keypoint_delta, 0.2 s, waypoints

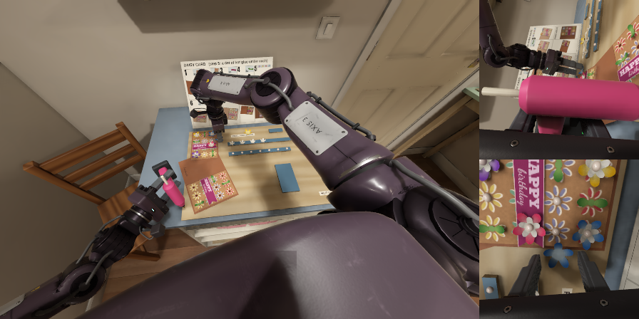R -97 564 530, 0 100 0, -25 0 97, 47. L -213 458 242, 42 11 90, 11 98 -17, 47. Base. Head -23 55. Camera 599, 0 82 57, 100 0 0

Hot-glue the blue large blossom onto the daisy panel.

R501501500495500499505500501 L500500500500495500501503499 B500500500
